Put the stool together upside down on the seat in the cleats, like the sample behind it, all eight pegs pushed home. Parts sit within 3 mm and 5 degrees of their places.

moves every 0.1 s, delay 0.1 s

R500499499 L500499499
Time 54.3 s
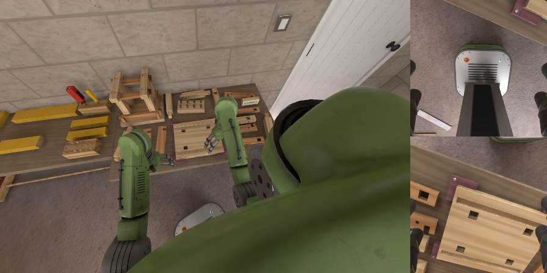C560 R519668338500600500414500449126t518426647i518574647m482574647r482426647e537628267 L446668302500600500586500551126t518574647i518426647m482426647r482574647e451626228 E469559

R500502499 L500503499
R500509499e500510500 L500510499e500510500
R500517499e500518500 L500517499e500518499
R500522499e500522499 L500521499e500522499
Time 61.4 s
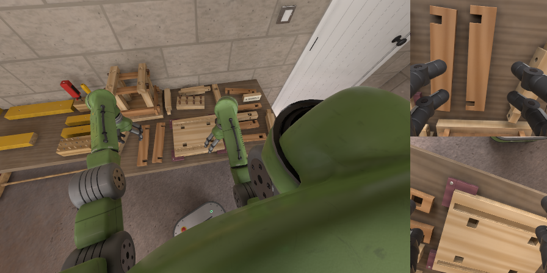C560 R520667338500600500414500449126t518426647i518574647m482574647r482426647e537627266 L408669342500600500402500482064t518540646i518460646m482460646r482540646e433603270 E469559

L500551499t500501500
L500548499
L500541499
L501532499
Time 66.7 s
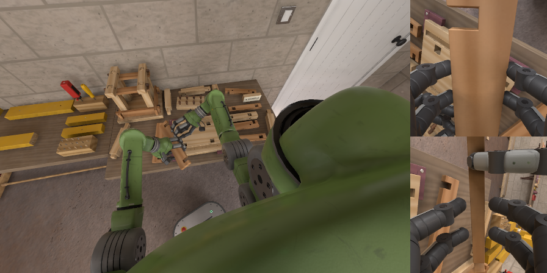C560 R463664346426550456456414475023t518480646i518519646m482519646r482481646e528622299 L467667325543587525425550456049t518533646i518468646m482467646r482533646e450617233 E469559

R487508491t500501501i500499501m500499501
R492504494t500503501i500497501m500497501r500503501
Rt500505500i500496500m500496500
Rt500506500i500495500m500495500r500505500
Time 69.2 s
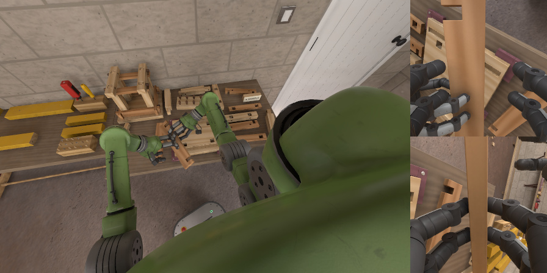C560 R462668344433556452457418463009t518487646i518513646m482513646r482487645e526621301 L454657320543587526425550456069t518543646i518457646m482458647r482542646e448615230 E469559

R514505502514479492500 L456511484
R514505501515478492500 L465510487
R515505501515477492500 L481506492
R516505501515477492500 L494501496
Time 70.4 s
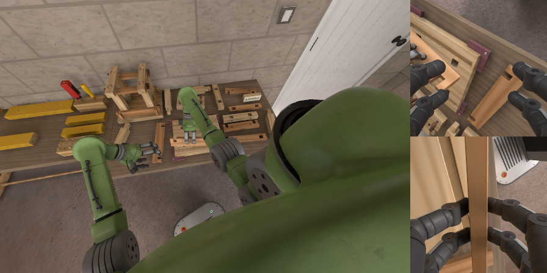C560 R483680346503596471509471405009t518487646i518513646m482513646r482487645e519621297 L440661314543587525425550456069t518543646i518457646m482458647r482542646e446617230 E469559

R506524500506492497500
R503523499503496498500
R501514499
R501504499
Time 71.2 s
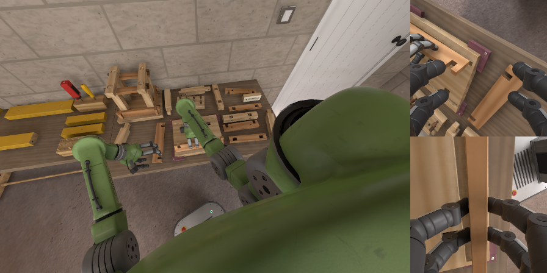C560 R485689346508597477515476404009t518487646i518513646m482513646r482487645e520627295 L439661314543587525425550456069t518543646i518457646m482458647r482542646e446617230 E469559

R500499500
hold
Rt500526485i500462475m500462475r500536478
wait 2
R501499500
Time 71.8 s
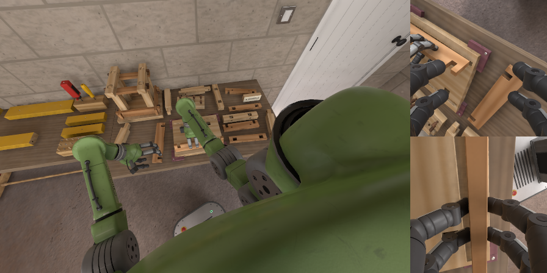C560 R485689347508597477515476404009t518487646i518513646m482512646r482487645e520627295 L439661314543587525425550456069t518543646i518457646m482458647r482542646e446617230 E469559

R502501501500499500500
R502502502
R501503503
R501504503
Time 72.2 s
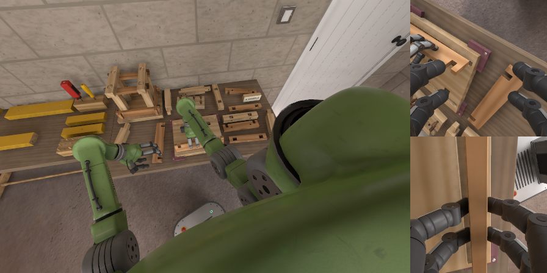C560 R485690348508597477516476404009t518487646i518513646m482512646r482487645e519627296 L439661314543587525425550456069t518543646i518457646m482458647r482542646e446617230 E469559

R500504502
R499503502
R499503503
R500503504
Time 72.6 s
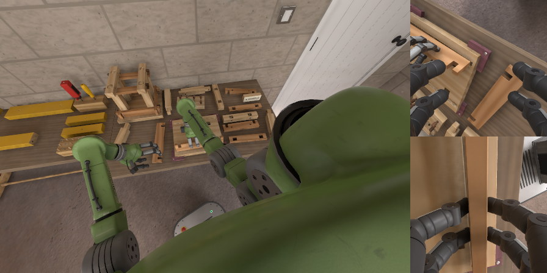C560 R485692349509597477516476404009t518487646i518513646m482512646r482487645e519627297 L439661314543587525425550456069t518543646i518457646m482458647r482542646e446617230 E469559

R500503503
R499503501502499501500
R498501499506499501500
R497500496509500501500
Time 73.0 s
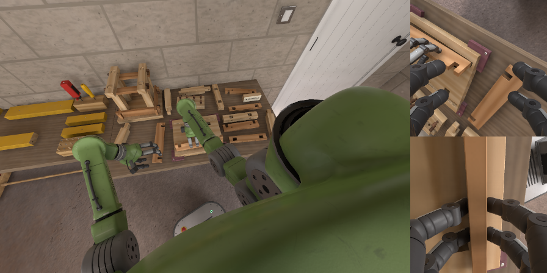C560 R484694350508598480517479404009t518487646i518513646m482513646r482487645e519629296 L439661314543587525425550456069t518543646i518457646m482458647r482542646e446617230 E469559

R496500495510500502500
R497500496509500503500
R499501497508500503500
R500503497507500504500
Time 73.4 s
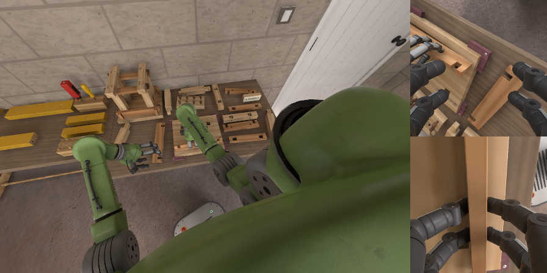C560 R483694349505600492518492402009t519488646i518513646m482512646r482487645e522632289 L439661314543587525425550456069t518543646i518457646m482458647r482542646e445617230 E469559

R500503497507500505500
R501503497506500504500
R502502497
R502501498
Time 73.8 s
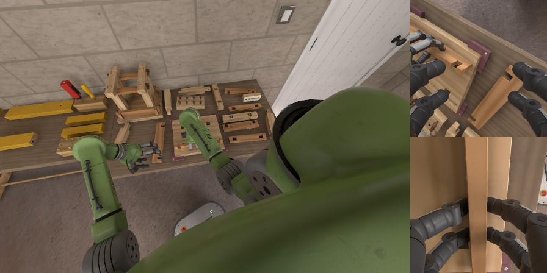C560 R484696348500600500518500402009t519487646i518513646m482512646r482487645e526635284 L439661315543587525425550456069t518543646i518457646m482458647r482542646e445617230 E469559

R502500498
hold
hold
hold
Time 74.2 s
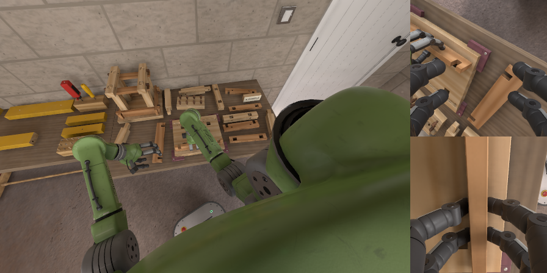C560 R484696348500600500518500402009t519487646i518513646m482512646r482487645e526635283 L439661314543587525425550456069t518543646i518457646m482458647r482542646e446617230 E469559

hold
R501501499
hold
hold
R500499499
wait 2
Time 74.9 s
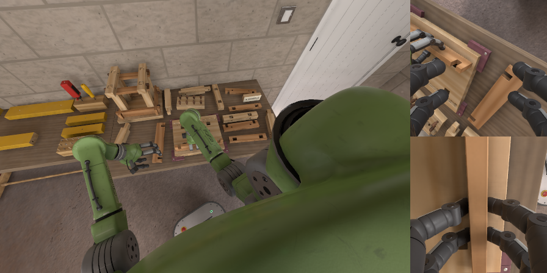C560 R484695348500600500518500402009t519487646i518513646m482512646r482487645e526635283 L439661314543587525425550456069t518543646i518457646m482458647r482542646e446617230 E469559

Rr500535479
Rt500518491i500473485m500474486r500525488
Rt500504498i500493498m500493498r500506498
Rt500499500i500501500m500501500r500499500
R501500500t500499500i500501500m500501500
Rt500499500i500502500m500501500r500499500
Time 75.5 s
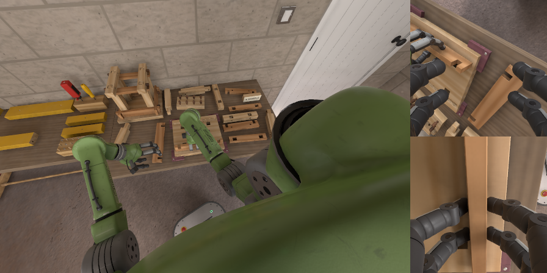C560 R484695348500600500518500402014t519485646i518515646m482515646r482485646e526635283 L439661314543587525425550456069t518543646i518457646m482458647r482542646e446617230 E469559

Rt500498500i500502500m500502500r500499500
Rt500494500i500507500m500507500r500494500
Rt500494500m500508500r500493500
Rm500506500
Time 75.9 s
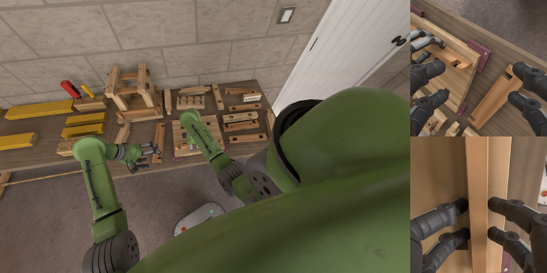C560 R484696348500600500518500402024t519480646i518520646m482520646r482480646e526635283 L439661314543587525425550456069t518543646i518457646m482458647r482542646e446617230 E469559

Rt500498500
R500496499t500497500i500502500m500502500r500498500 L500501501t500501500i500499500m500498500r500502500
R501486499i500502500 L499505506499502503500
R501475499 L498509511498505505500m500499500
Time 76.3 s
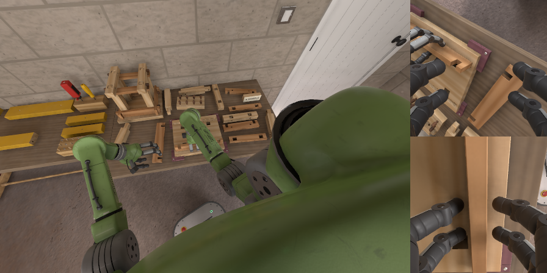C560 R485693348500600500518500402031t519476646i518523646m482523646r482477646e526634283 L439662316542588524424548456070t518543646i518457646m482456647r482543646e445617231 E469559

R501467499 L496512516498507507500
R501464499 L494516521498508509500
R500465500500500500500 L493521527497510512500
R500472500 L492525533496513515500
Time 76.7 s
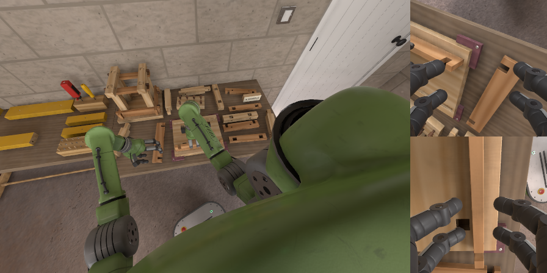C560 R485679348500600501518501402032t519476646i518524646m482524646r482477646e526630284 L436669324533593515414537464070t518543646i518457646m482456647r482544646e442618243 E469559

R500485500 L490530541496516518500
R501495499 L490534544496517519500
L490536542496516518500
L492535535497513516500
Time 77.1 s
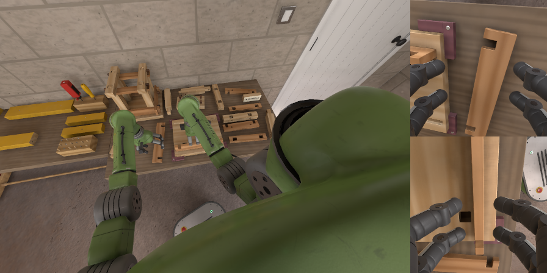C560 R485675348500600500518500402032t519476646i518524646m482524646r482477646e526628284 L432683341512599502402512485071t518544646i518457646m482456647r482544646e441617264 E469559

L495532524499509512500
L497527512500506508500
R500499498 L498515503
hold
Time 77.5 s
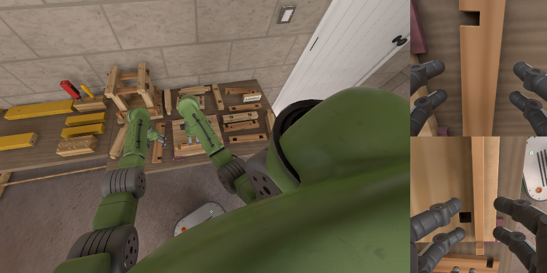C560 R485675347500600500518500402032t519476646i518524646m482524646r482477646e526628283 L429694348500600499400500494071t518544646i518457646m482456647r482544646e442615273 E469559

hold
hold
hold
hold
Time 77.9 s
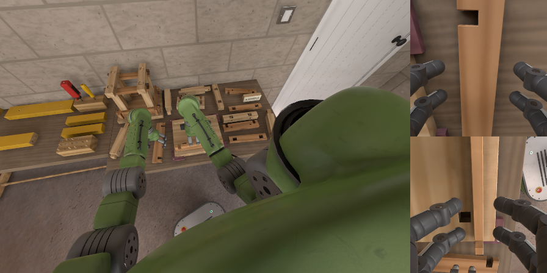C560 R485675348500600500518500402032t519476646i518524646m482524646r482477646e526628284 L429694348500600500400500494071t518544646i518457646m482456647r482544646e442616273 E469559

R499499499
R499499499
R499499499
hold
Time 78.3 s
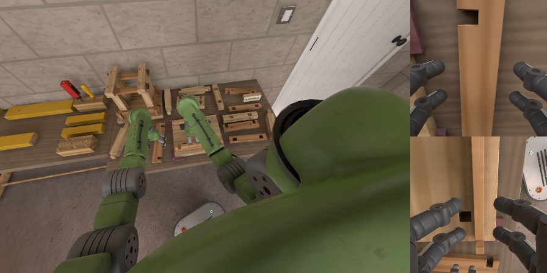C560 R484675348500600500518500402032t519476646i518524646m482524646r482477646e526628284 L429694348500600500400500494071t518544646i518457646m482456647r482544646e442616273 E469559

hold
L500510499
L500520500
L500523499
L500520499t500497500i500503500m500503500r500497500
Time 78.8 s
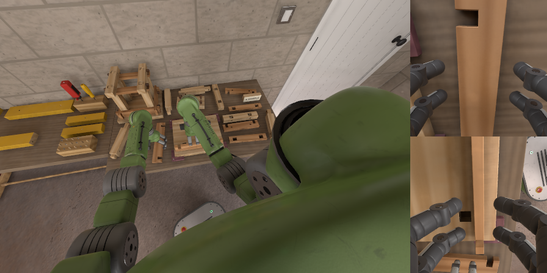C560 R484675348500600500518500402032t519476646i518524646m482524646r482477646e526628284 L429700348500600500400500494071t518544646i518457646m482456647r482544646e442616275 E469559

L500517498t500496500i500505500m500505500r500495500
L500513499t500489500i500516499m500515499r500484499
L500506499t500496500i500504500m500504500r500496500
Lt500495500i500505500m500505500r500495500
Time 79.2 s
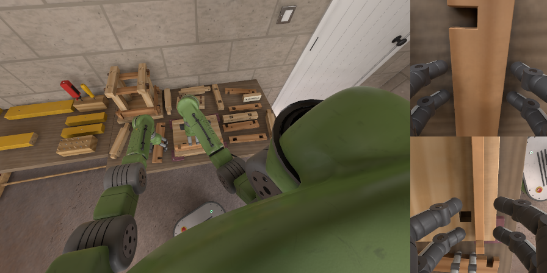C560 R484675348500600500518500402032t519476646i518524646m482524646r482477646e526628284 L429707348500600500400500494055t518536646i518465646m482465646r482535646e442616277 E469559

Lt500496500i500506500m500507500r500493500
Lt500483497i500524495m500524494r500476495
Lt500473492i500538487m500539486r500462487
R500499499499501500500 L500498499t500470489i500542482m500543482r500458482
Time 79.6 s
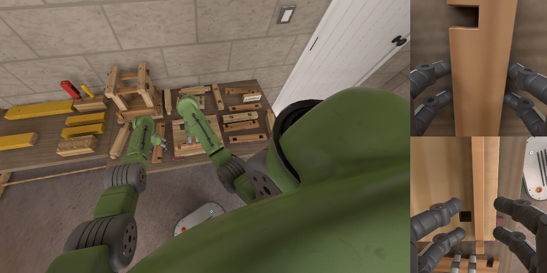C560 R484675348500600500518500402032t519476646i518524646m482524646r482477646e526628284 L429707348500600500400500494050t518534646i518467646m482467646r482533646e442616277 E469559

R500499500495506503500 L500487499t500471490i500541483m500542483r500458483
R499498500489512505500 L501474498500499499500m500541483r500459483
R499497500485517507500 L506465491501497497500
R499497501483519508500 L513463482502494494500t500472491r500460484
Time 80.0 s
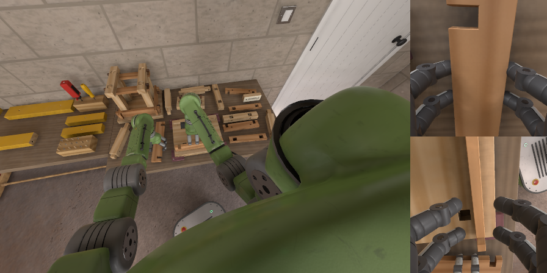C560 R484675348495599490507490401032t519476646i518524646m482524646r482477646e525624288 L430700348501600500400501493049t518533646i518468646m482467646r482533646e442617272 E469559

R500497501482520509500 L525470469503490489500
R500496500481520509500 L534477460504486485500
R500497500481520509500 L540477460505484482500
R500498500482521508500 L543470467505484481500t500473491i500540484m500540484
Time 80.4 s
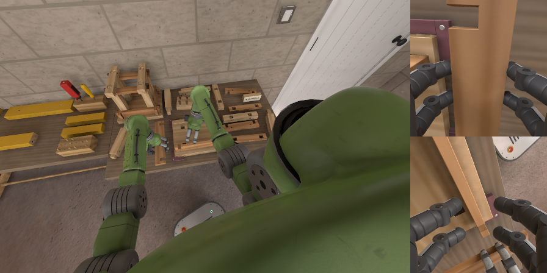C560 R483674348476592467482463409032t519476646i518524646m482524646r482477646e526618297 L441689335516598507404517478049t518533646i518468646m482467646r482533646e446622252 E469559

R499498501482521508500 L542467476504485482500e508505462
R499498501481520509500e504497509 L539467483504487485500e507502469
R497496501481520509500 L532471489503490487500
R494493501482520509500 L526476492502492489500
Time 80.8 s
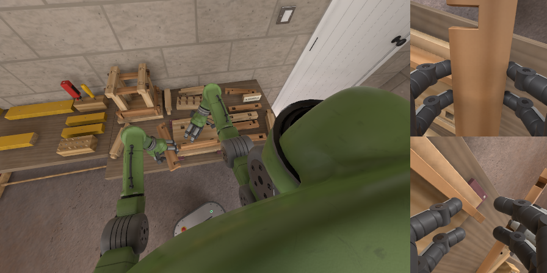C560 R482673348454576455463437432032t519476646i518524646m482524646r482477646e529617303 L458676327535592520417540462049t518533646i518468646m482467646r482533646e449623238 E469559

R488487502483520508500 L520480494502493492500
R484482502484518507500 L516484495502495494500
R483481502487514506500 L509491497501497496500
R483482502490511505500
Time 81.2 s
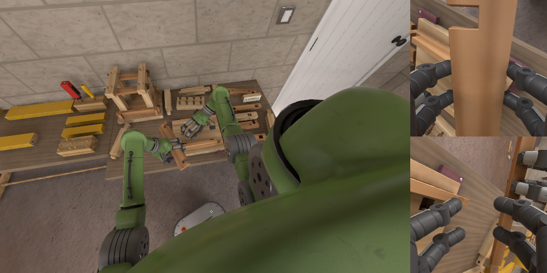C560 R476667349434558453456419461032t519476646i518524646m482524646r482477646e530615304 L466668325542587525425549456049t518533646i518468646m482467646r482533646e450623233 E469559

R484484501493508504500
R488487501495506503500
R493492500
L500499498
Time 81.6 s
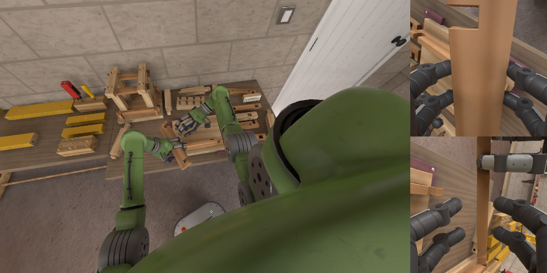C560 R470661351426551456457414474032t519476646i518524646m482524646r482477646e530614304 L467668325543587525426550455049t518533646i518468646m482467646r482533646e450623233 E469559

hold
R501499498500500500500
hold
R499500498t500502500i500499500m500499500r500501500
